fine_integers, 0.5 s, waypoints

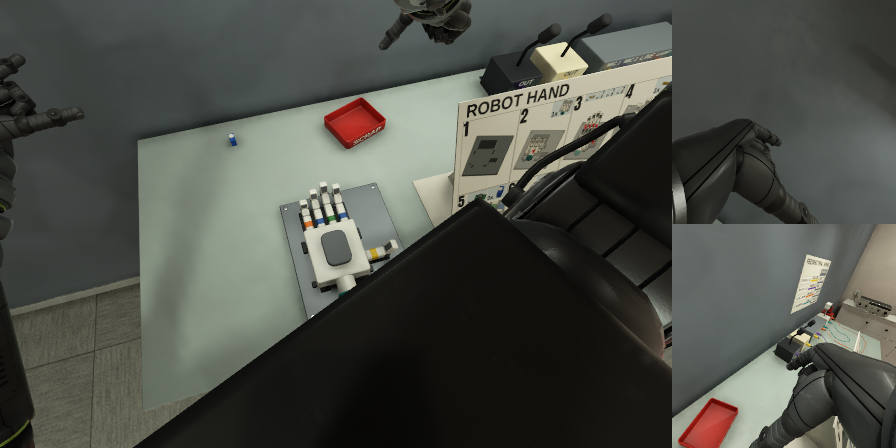R 403 -395 334, 45 -4 -89, -9 -100 0, 61, tips 13 -11 103, 13 89 104, 5 36 63, -9 34 56, -18 33 50. L 545 44 361, 25 -97 -3, -95 -24 -19, 61, tips 13 11 103, 13 -89 104, 5 -36 63, -8 -34 57, -18 -33 52. Base. Camera 105 -38 619, 37 -27 -89, -59 -81 0
40342,-39465,33379,30335,-1336,7269,6066,1270,-1063,10321,1293,8877,10391,507,3649,6282,-859,3401,5552,-1799,3276,5015,54540,4449,36132,13434,-12638,15090,6070,1271,1063,10321,1316,-8886,10391,509,-3648,6314,-850,-3353,5657,-1772,-3263,5156,0,0,0

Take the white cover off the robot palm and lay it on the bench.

40273,-39497,33392,30329,-1335,7289,6070,1253,-1026,10332,1283,8894,10416,509,3647,6271,-865,3415,5627,-1774,3265,5011,54467,4413,36168,13423,-12644,15105,6073,1263,1028,10332,1332,-8900,10424,513,-3647,6271,-850,-3353,5557,-1770,-3258,5092,-1275,469,-1461
